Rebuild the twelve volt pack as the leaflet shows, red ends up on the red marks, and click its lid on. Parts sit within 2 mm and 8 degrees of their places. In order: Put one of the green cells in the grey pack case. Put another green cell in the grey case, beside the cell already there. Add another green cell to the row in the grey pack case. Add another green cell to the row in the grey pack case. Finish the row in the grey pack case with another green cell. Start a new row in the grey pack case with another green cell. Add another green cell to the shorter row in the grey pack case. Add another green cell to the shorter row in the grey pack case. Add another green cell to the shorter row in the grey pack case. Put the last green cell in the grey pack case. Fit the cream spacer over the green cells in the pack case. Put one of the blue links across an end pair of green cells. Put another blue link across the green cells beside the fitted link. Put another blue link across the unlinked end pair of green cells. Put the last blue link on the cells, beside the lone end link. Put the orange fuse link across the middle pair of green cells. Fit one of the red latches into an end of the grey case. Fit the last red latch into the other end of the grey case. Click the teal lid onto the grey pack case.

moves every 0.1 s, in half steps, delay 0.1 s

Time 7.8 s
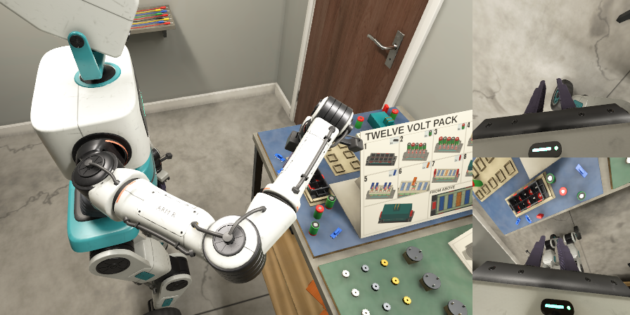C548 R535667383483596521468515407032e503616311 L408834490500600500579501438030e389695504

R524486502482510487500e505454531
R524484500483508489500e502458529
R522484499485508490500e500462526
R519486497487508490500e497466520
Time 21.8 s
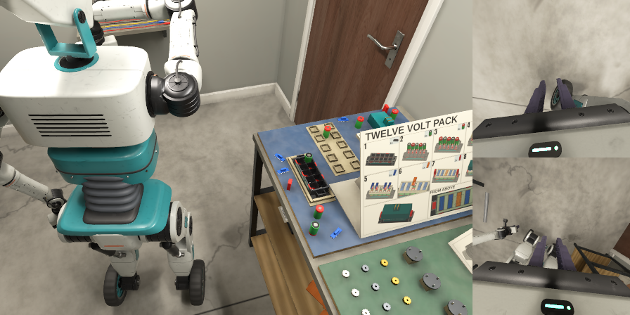C548 R387681498500600501590500543025e462608493 L324834434500600500582500557030e304695419

B533499466
L500500502 B537498461
B542498455
B547498451
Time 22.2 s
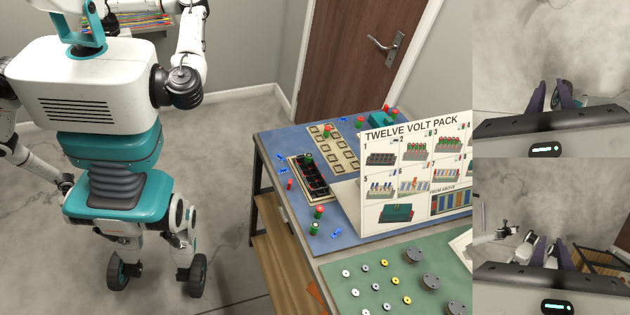C548 R399680516500600501595500531025e475608503 L329834460500600500588500547030e308695452

B551498446
B555497442
B559497438
B562496435
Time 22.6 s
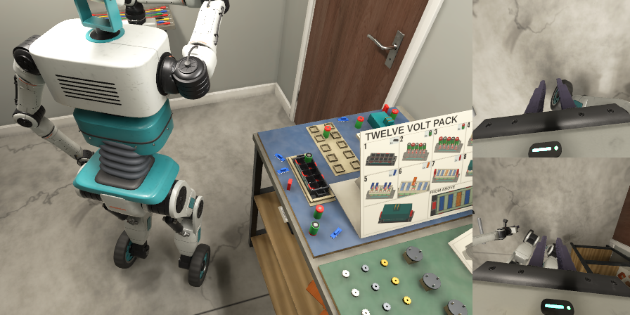C548 R416680536500600501599500517025e487608511 L339834490500600500594500534030e315695481

B565496432
B568495429
B570495427
B571495425
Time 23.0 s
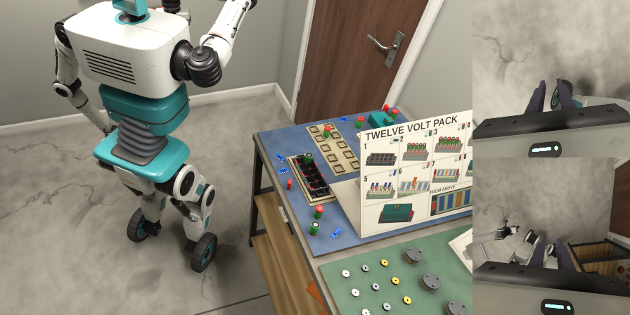C548 R446680559500600501600500496025e510608521 L360834531500600500599500513030e336695526

B572495424
B573495423
B573495422
B573495422
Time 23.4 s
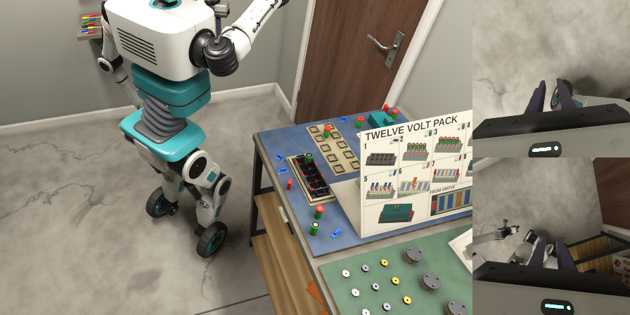C548 R484681578500600501596500474025e537608525 L393834569500600500600500490030e369695571

R500500498 B573495423
B572495425
B571495426
B569495428
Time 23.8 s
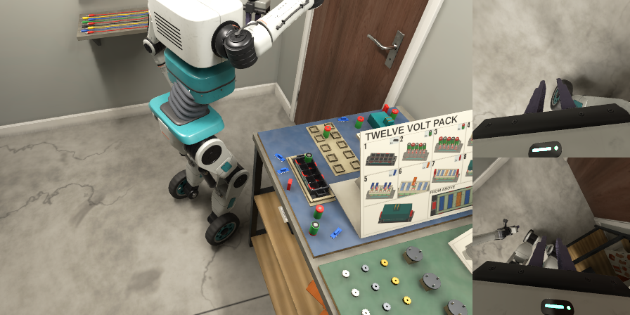C548 R525681587500600500588500452025e565608523 L435834600500600500595500467030e412695607

B566496430
B563496433
B560496437
B557497440
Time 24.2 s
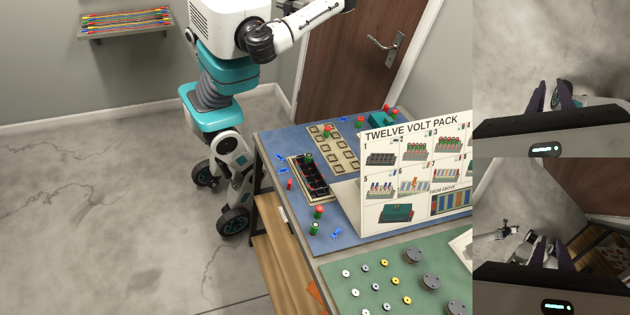C548 R564681587500600500575500434025e589608516 L479834618500600500585500448030e458695631

B553498444
B549498448
B545498453
B540498458
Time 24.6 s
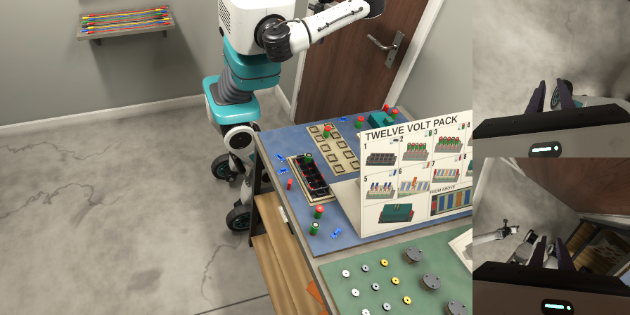C548 R595681580500600500563500422025e607608506 L516834626500600500575500434030e497695642

B535499464
B529499469
B524500474
B519500480
